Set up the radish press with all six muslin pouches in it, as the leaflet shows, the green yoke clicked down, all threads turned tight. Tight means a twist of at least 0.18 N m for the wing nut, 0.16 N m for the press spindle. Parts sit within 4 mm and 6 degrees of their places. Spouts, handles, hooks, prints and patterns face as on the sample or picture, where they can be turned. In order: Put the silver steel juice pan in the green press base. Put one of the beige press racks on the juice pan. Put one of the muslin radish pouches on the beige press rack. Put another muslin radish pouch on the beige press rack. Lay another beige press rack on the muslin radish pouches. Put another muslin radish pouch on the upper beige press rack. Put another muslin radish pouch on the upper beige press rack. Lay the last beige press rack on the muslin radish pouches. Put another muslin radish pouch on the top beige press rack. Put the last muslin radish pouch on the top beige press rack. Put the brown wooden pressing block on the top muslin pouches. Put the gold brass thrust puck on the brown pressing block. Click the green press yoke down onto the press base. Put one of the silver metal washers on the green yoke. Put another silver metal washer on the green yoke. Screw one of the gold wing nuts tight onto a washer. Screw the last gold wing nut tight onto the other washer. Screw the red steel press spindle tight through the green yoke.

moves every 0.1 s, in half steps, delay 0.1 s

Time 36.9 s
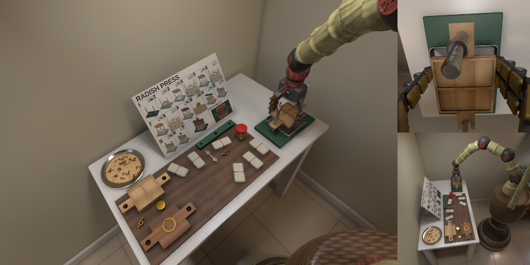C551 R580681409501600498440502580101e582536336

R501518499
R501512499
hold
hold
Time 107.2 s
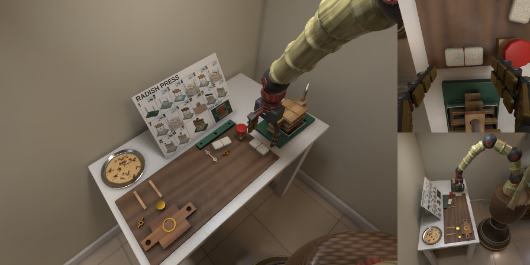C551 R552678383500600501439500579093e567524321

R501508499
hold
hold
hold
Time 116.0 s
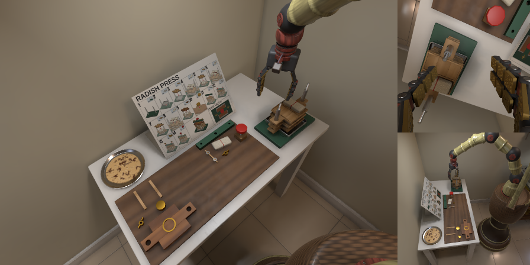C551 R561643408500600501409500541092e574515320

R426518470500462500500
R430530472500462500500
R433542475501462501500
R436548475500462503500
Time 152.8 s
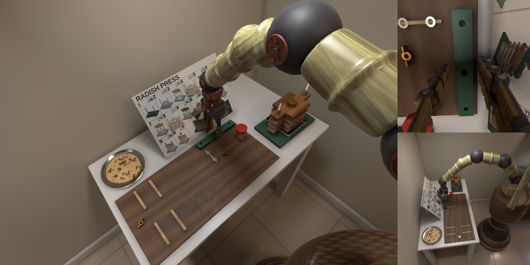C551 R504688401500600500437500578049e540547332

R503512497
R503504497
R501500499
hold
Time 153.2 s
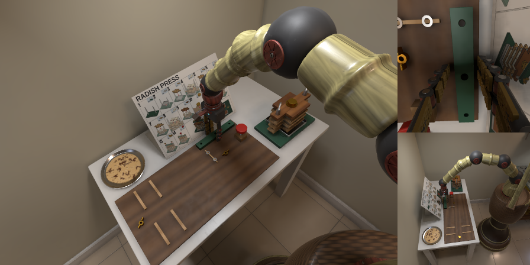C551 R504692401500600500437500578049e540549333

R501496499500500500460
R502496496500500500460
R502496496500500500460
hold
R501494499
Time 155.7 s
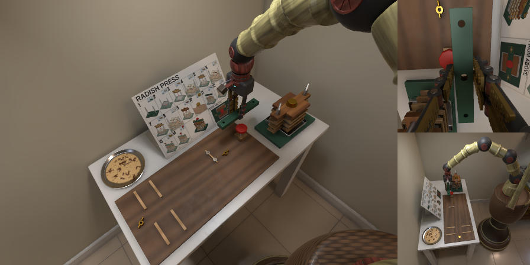C551 R531661405499600501438499578032e557527325

R596426512
R596426512
R599428512500502497500
R601438512
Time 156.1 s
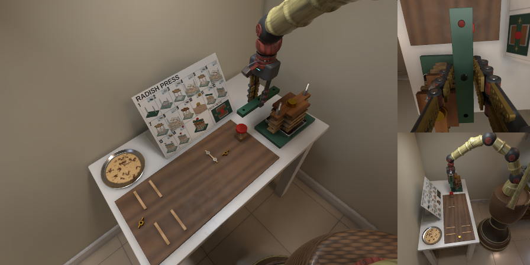C551 R550647407499600500439499579032e568519321

R606452514
R607470513
R603482514
R583490510
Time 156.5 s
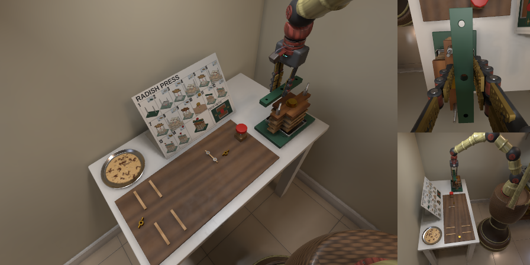C551 R571640410499600500439500579032e578515320

R562492508
R539494504
R525494501
hold
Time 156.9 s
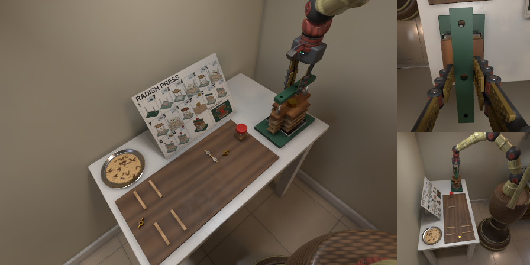C551 R583640412499600500439500579032e584515321

hold
hold
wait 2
R503496497
R503500497
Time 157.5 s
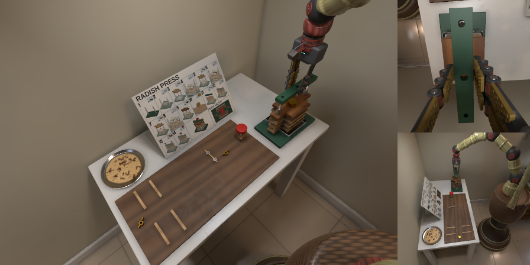C551 R583640412500600500439500579032e585516321

R503502497
R501500499
R501498499
R503496497
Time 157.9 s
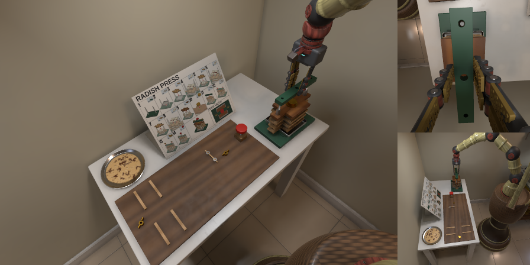C551 R584642412500600500439500579032e585516322

R503494497
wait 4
R501492499
R501494499
R500496497
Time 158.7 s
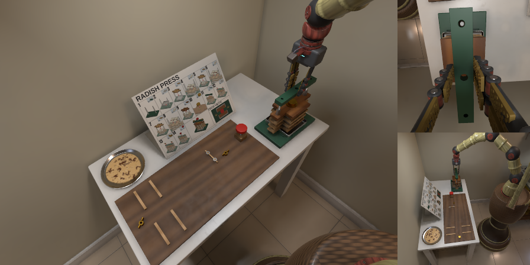C551 R584643412500600500439500579032e585517322

hold
R502496496
R503498497
R503502497
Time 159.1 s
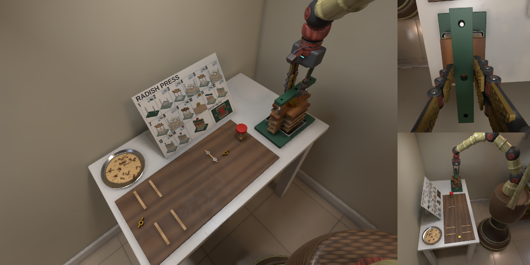C551 R583644412500600500439500579032e585517322

R501504499
R501502499
hold
R503492497
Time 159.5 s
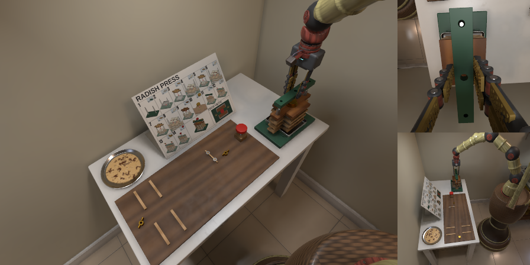C551 R583646412500600500439500579032e584518323

hold
hold
R501494499
R501498499501500499500
R501502499
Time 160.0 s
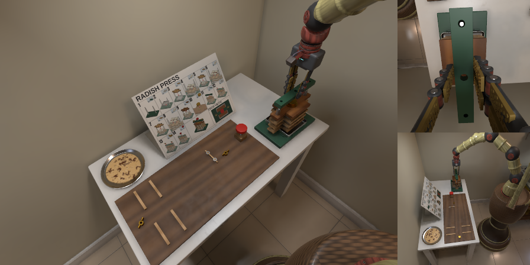C551 R583646412500600500439500579032e585518323

R502504496
R502504496
R503504497
R503504497
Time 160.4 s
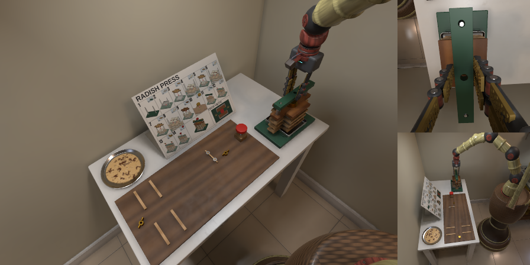C551 R583649412500600500439500579032e584519324

R501504499
R501504499
R501504499
R503502497
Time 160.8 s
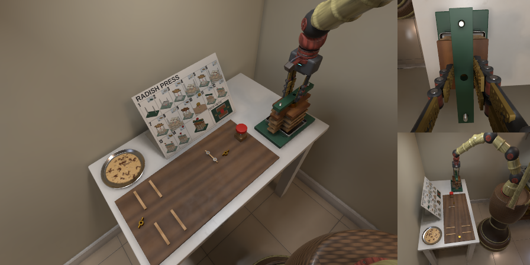C551 R583651412500600500439500579032e584520325

R503502497
R503502497
R503506497
R500512497
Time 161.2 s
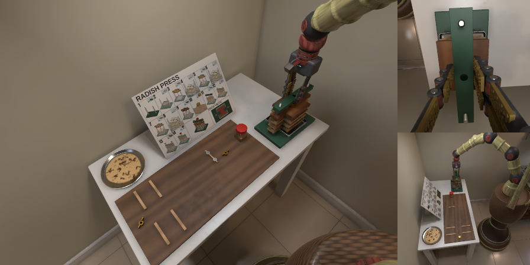C551 R583652412500600500439499579032e585521326

R500516497
R500520497
R503526497
R503530497
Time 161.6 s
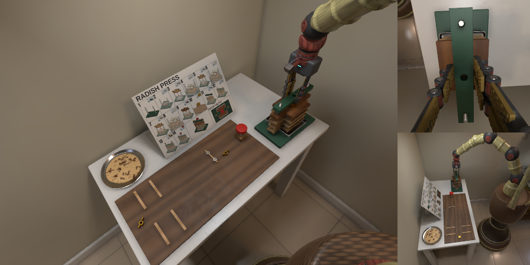C551 R583652412500600501439500579032e584522326

R502536496
R502540496
R501494501
R503494500
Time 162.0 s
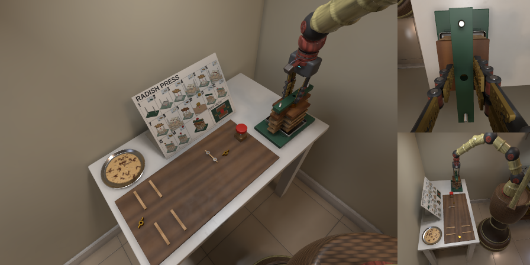C551 R583653412501600501439500579032e584523327

hold
hold
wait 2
R501490499
R501486499
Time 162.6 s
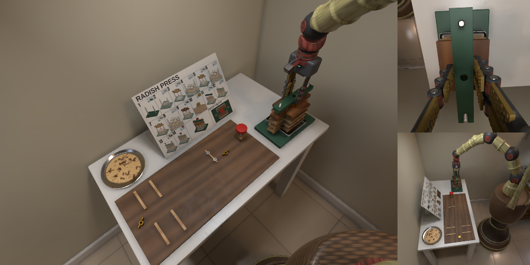C551 R583653412500600500439500579032e584521326

hold
hold
hold
R501490499501500501514
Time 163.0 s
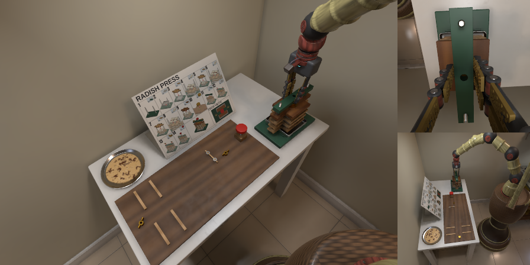C551 R583653412500600500439500579032e584521326

R501492499
hold
hold
hold
hold
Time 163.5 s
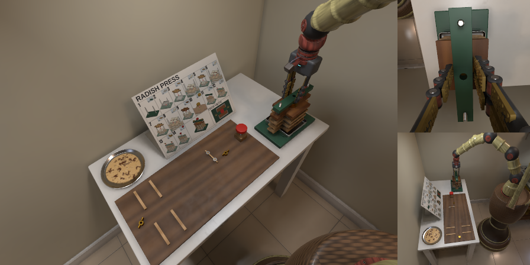C551 R583652413500600501439499579037e584521326

hold
hold
hold
hold
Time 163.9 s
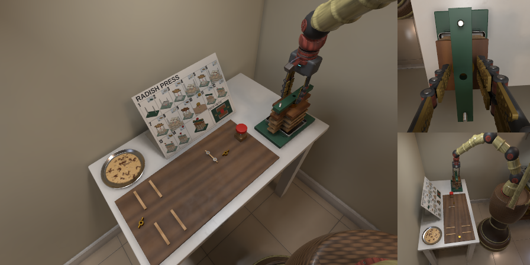C551 R583652412500600501439499579046e584521326

hold
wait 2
R502478496
R497460494500500500482
R482442487500492500500
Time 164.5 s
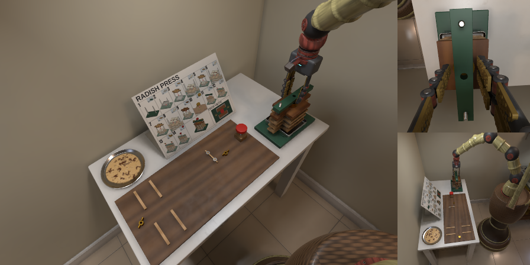C551 R583650412500600501439499579046e585520325

R463444475500484500500
R435458462500472500500
R413480453500464500500
R402498447500454500500
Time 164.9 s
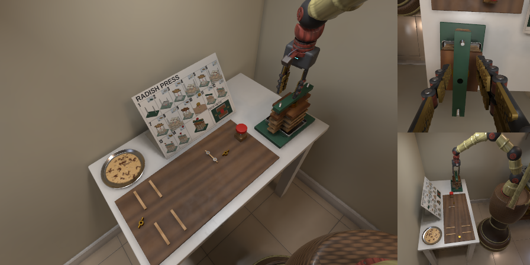C551 R574641407500600501429499570042e581514319

R399506447500448500500
R406518448499446501500
R414532451499444501500
R423546455499444501500
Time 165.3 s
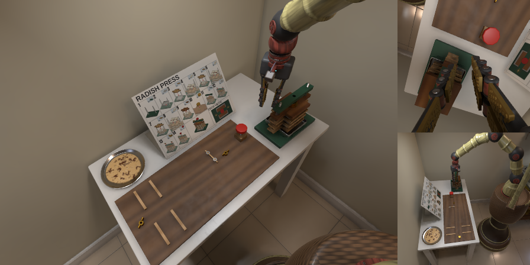C551 R553644396500600501408500540028e572511313

R425552457500442500500
R427556459500442500500
R427558459501444501500
R427556459500444503500
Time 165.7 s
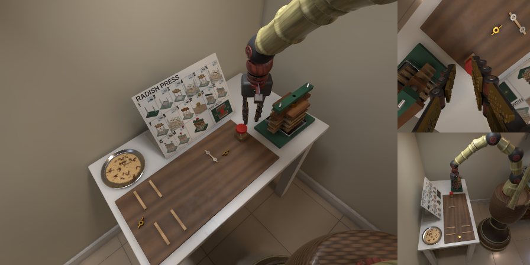C551 R538655388501600501400501500028e564514313

R425558457500444503500
R422560457501444501500
R420562454501446501500
R421560456500454500500
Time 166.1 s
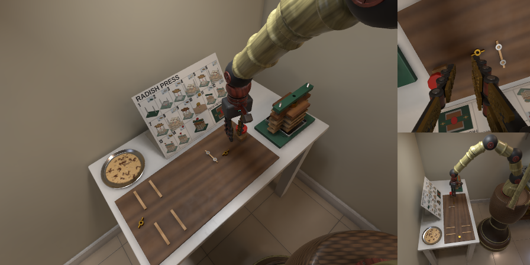C551 R522668380500600501408501462028e554520314

R427556459500462500500
R442544467500472503500
R459532473500480503500
R474518483500490503500
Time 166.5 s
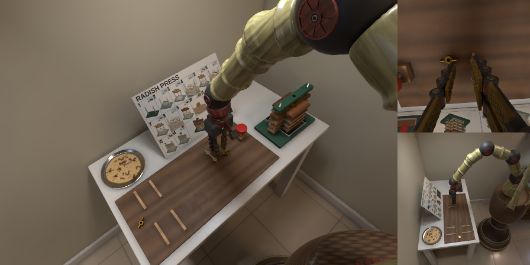C551 R508679372500600500420501440028e543527315

R483510488
R492502494
R500498497500500500500
hold
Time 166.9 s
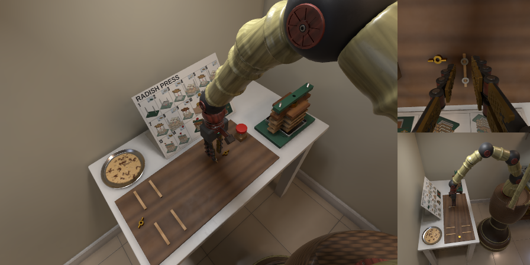C551 R504682370500600500422500437028e540529315

hold
R500514497
R500530497
R500540497
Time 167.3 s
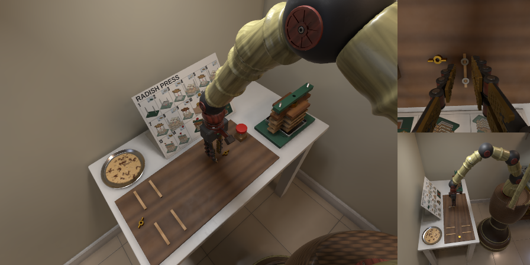C551 R504684370500600500422500437028e540530315

R500532500
R501526499501500501500
R503518497
hold
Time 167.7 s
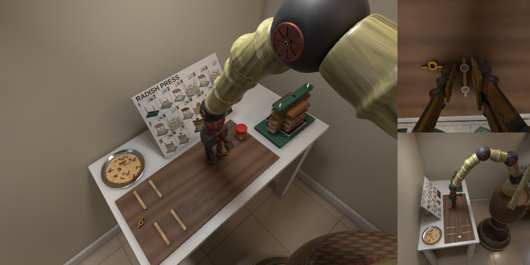C551 R504691370500600500422500437028e538535318

hold
hold
R501498499500500500483
hold
hold
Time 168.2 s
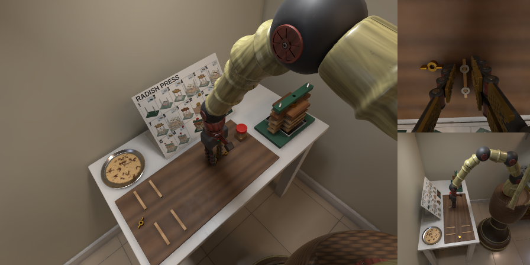C551 R504692370500600500422500437028e538536319

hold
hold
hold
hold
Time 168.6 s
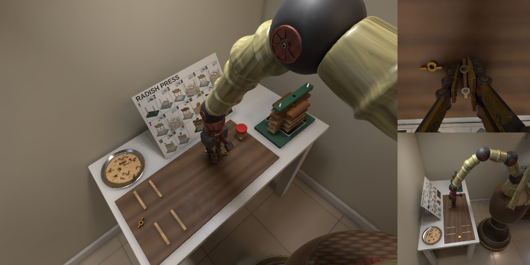C551 R504692371500600500422500437014e538536319

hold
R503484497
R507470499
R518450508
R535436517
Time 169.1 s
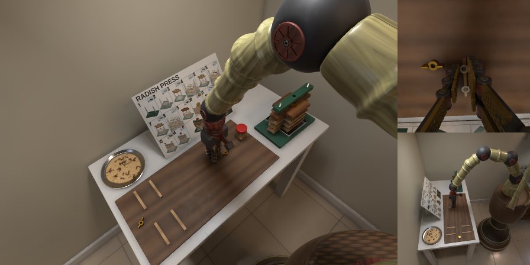C551 R504690371500600501422500437014e539535318

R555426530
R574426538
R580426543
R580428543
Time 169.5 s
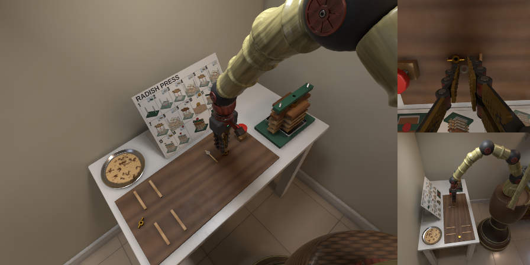C551 R514676376499600501422500437015e547526316

R580426543
R580426543
R580426543
R580426543
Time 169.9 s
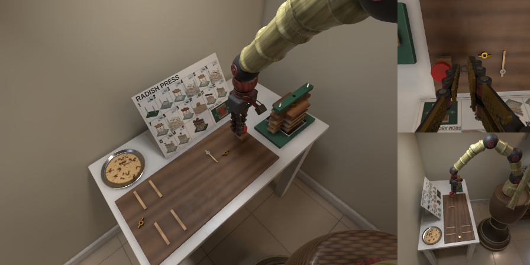C551 R530662385499600500422499437014e558518315

R582428544
R583430543
R587438547
R592450549
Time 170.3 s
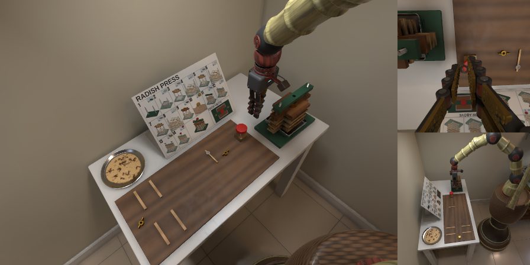C551 R547648395499600500422500437014e568513314

R597470552
R600484555
R603494555
R601494553
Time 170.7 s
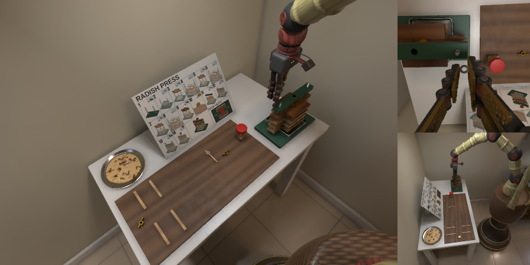C551 R566641405499600500422499437014e577514318

R601494553
R600494555
R597494552
R590498547
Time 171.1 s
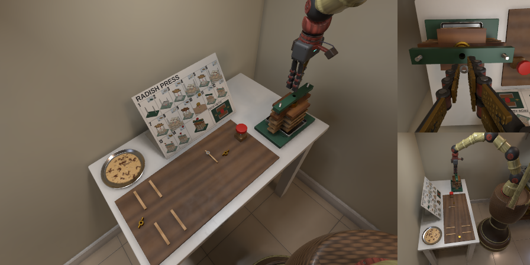C551 R586641417499600500422499437014e586519325

R574500538
R554506526
R529508514
R513510505
